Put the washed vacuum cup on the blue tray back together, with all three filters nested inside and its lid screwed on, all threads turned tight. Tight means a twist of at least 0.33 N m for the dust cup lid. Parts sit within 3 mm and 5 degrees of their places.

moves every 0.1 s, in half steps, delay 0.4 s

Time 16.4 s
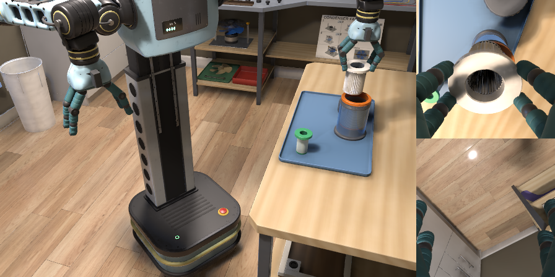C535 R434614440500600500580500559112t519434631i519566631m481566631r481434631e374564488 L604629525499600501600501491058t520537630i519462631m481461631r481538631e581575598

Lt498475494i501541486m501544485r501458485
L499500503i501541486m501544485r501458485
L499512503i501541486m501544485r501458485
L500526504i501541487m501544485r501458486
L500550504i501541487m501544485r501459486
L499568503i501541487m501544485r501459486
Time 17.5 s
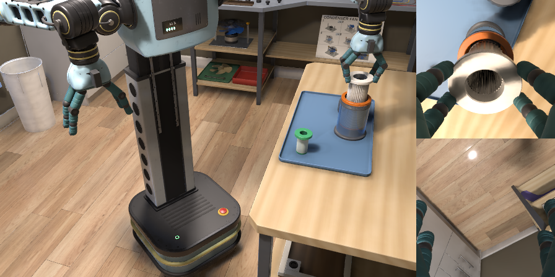C535 R433614440500600500580500559112t519434631i519566631m481566631r481434631e374564488 L605639521500600500600500494059t519537630i519462631m481461631r481537631e582578595

L499524503i502541487m502544485r502458486
L499514503i502541487m502544485r502458486
L498510501t499481496i501532492m501534491r501468491
L499506503500498500500t500493500i500511499m500512499r500489499
Lt500501500i500499500m500499500r500501500
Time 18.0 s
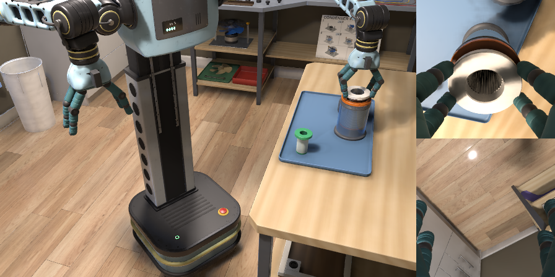C535 R434614440500600500580500559112t519434631i519566631m481566631r481434631e374564488 L605648522500600499600500494059t519537630i519462631m481461631r481537631e582582595

Lt500503500i500497500m500497500r500503500
Lt500504500i500495500m500495500r500504500
Lt499507500i500493500m500493500r500507500
Lm500495500
Lt499503500i500498500m500499500r500503500
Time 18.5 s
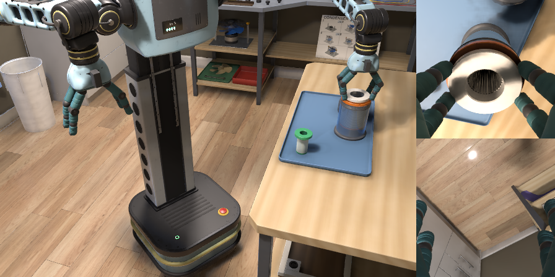C535 R433614440500600500580500559112t519434631i519566631m481566631r481434631e374564488 L605650522500600499600500495063t520539631i519460631m481459631r481539631e582583594

hold
L498492501
L496480500502498499500e498486490
L481474490502494499500
L457476478502490499500
L426486460500484500500t500489501i500512500m500512500r500489500
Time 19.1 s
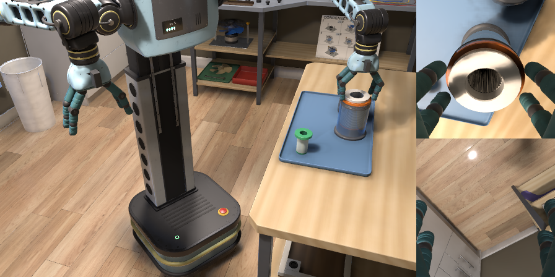C535 R433614440500600500580500559112t519434631i519566631m481566631r481434631e374564488 L605650522500600499600500495076t518546631i519454631m481454631r481546631e582583594

L396492442500478500500t500492500i500511500m500511500
L375500428500472500500t500496500i500503500m500503500r500496500
L362510421500470500500t500496500i500504500m500504500r500496500
L360530421500468500500t500488499i500516498m500516498r500484498
L366558426499470503500t500497500i500503500m500503500r500497500e468516414
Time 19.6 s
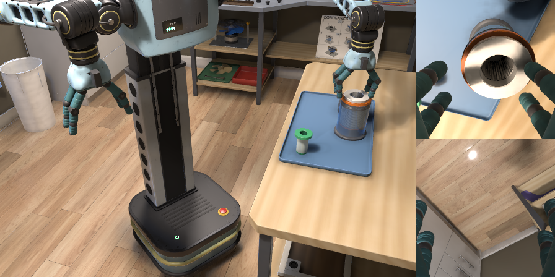C535 R434614440500600500580500559112t519434631i519566631m481566631r481434631e374564488 L600647518500600500600500500071t518543631i519456631m481456631r481544631e581580592

L386572439499474503500t500492499i500513498m500513498r500487498
L414568454499482503500t500504500i500495500m500495500r500505500
L446550472498488501500
L472528487r500507501
hold
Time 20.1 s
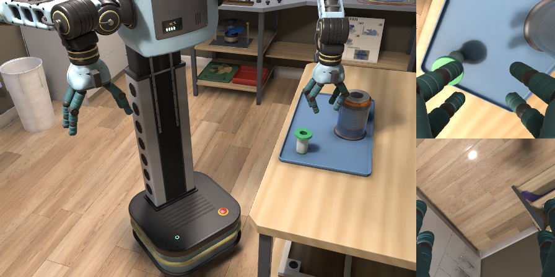C535 R433614440500600500580500559112t519434631i519566631m481566631r481434631e374564488 L574651503501600501598499520044t518531631i519471631m481471631r481529631e577580578

hold
hold
hold
L503514501
L503530503
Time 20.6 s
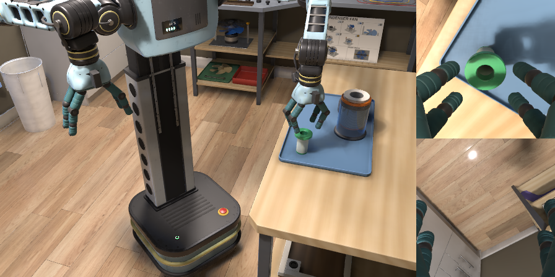C535 R433614440500600500580500559112t519434631i519566631m481566631r481434631e374564488 L562660497500600500596500529052t518534631i519467631m481467631r481533631e573584570

L503538503
L501534504
L501522504
L499514503t500494500i500506500m500506500r500494500
Lt500488500i500512500m500512500r500488500
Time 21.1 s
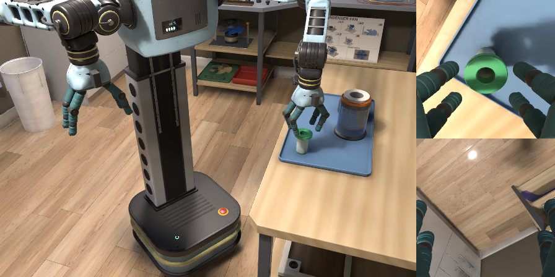C535 R433614440500600500580500559112t519434631i519566631m481566631r481434631e374564488 L562664497500600500596500529052t518534631i519466631m481466631r481534631e573586569

L499502503500498500500t500488500i500512500m500512500r500488500
Lt500497500i500505500m500505500r500495499
Lt500489497i500518494m500518494r500481494
Lt500479492i500533485m500533485r500467485
Lt500475489i500539480m500539480r500461480
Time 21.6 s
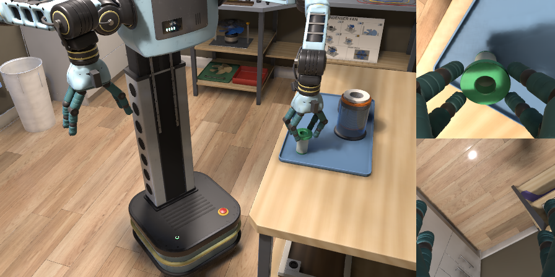C535 R433614440500600500580500559112t519434631i519566631m481566631r481434631e374564488 L562667497500600500596500529038t518527631i519473631m481473631r481527631e573587569

Lm500537481
hold
L501490504t499478491i500537481
L501476504
L504448505498498501500
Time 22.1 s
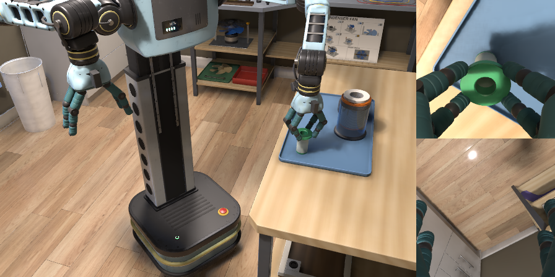C535 R433614440500600500580500559112t519434631i519566631m481566631r481434631e374564488 L562667497500600500596500530031t519523630i519476630m481476630r481524631e573587569

L507416508
L524386517500492500500
L548368531500486500500
L578364547500478500500
L607372566501470502500
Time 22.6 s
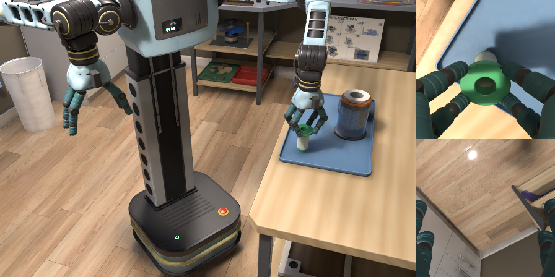C535 R433614440500600500580500559112t519434631i519566631m481566631r481434631e374564488 L562663497500600500595500530031t520523629i519475630m481476630r481524630e573586569

L625396578503464501500
L636430584503462501500e518478573
L635460583502462499500
L627482579502464499500
L608494567502468499500
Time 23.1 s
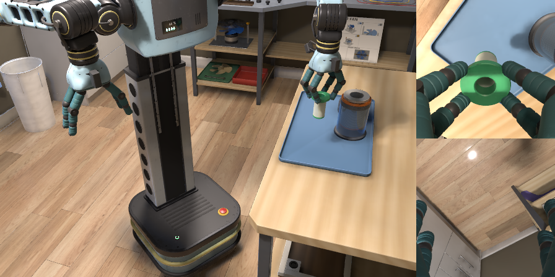C535 R433614440500600500580500559112t519434631i519566631m481566631r481434631e374564488 L575638504500600499591501542031t520523629i519475630m481476630r481524630e577576580

L580498550500476500500
L552500534
L526500518501492497500
hold
hold
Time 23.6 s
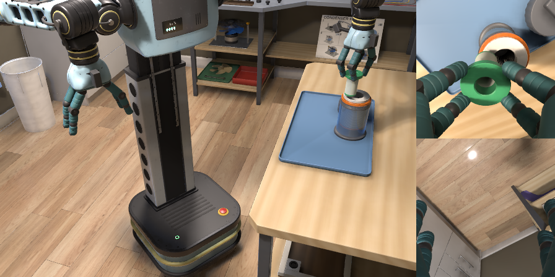C535 R433614440500600500580500559112t519434631i519566631m481566631r481434631e374564488 L600631519499600499578501563031t520523629i519475630m481476630r481524630e581574593

hold
L499508503
L498520501498500501500
L499538503
L499550503
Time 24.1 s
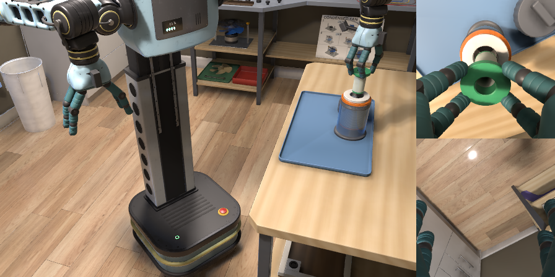C535 R433614440500600500580500559112t519434631i519566631m481566631r481434631e374564488 L605631521500600500575500567031t520523629i519475630m481476630r481524630e581575595

L499556503i501537480m501536481r501463480
L499556503i501537480m501536481r501463480
L499548503i501537481m501536482r501463481
L499542503i501538480m501536481r501463481
L499532503i501538481m501536482r501463481
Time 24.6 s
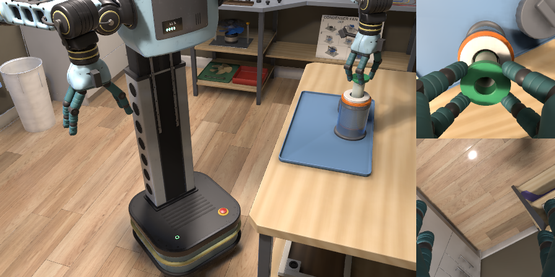C535 R433614440500600500580500559112t519434631i519566631m481566631r481434631e374564488 L605637521500600499574500567031t520523629i519475630m481476630r481524630e581576595

L499524503498500501500i501538480m501536481r501463481
L499514503i502538480m502536481r502463481
L499508503t499483494i501530487m501529487r501471487
Lt499494498i500511497m500510497r500490497
L499502503500498500500t500501500i500499500m500499500r500501500
